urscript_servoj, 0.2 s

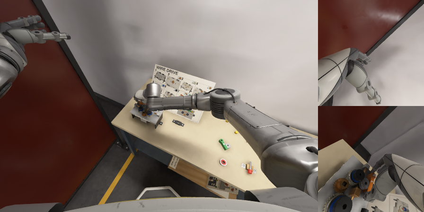R joints 61 19 -85 75 34 -38 29, 692 80 106, 20 -11 -97, 53 85 1, 42, tips 12 10 134, 17 88 135, 7 49 68, -11 47 60. L joints 24 72 12 144 -147 77 -41, 552 291 635, 83 -56 -10, -56 -82 -7, 104, tips 9 10 133, 25 -112 135, 6 -113 135, -11 -113 131. Torso joints 890. Base. Camera 131 -1 782, 62 -3 -78, -5 -100 0
servoj([1.0588, 0.3382, -1.4912, 1.3141, 0.5967, -0.6602, 0.5131]) # right
rq_move(153) # right
set_thumb([0.012, 0.010, 0.134]) # right
set_index([0.017, 0.088, 0.135]) # right
set_middle([0.007, 0.049, 0.068]) # right
set_ring([-0.011, 0.047, 0.060]) # right
servoj([0.4223, 1.2628, 0.2078, 2.5163, -2.5711, 1.3374, -0.7132]) # left
rq_move(0) # left
set_thumb([0.009, 0.010, 0.133]) # left
set_index([0.025, -0.112, 0.135]) # left
set_middle([0.006, -0.113, 0.135]) # left
set_ring([-0.011, -0.113, 0.131]) # left
set_torso([0.890])
set_base([0.000, 0.000, 0.0000])

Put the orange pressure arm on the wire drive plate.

servoj([1.0600, 0.3383, -1.4906, 1.3144, 0.5982, -0.6617, 0.5129]) # right
rq_move(152) # right
set_thumb([0.012, 0.009, 0.134]) # right
set_index([0.017, 0.089, 0.135]) # right
set_middle([0.007, 0.048, 0.068]) # right
set_ring([-0.011, 0.046, 0.061]) # right
set_base([0.000, 0.000, 0.0001])
